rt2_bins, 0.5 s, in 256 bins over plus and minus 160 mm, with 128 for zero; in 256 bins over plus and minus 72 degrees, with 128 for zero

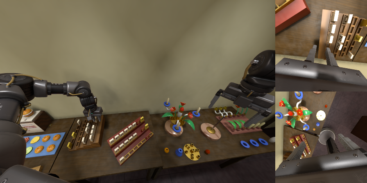R 450 -290 467, 0 0 -100, -59 -80 0, 110. L 464 409 176, 0 0 -100, -25 97 0, 31. Camera 134 19 774, 76 17 -62, 22 -97 0

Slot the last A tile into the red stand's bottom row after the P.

0 128 128 128 128 128 128 0 151 163 124 128 129 137 183
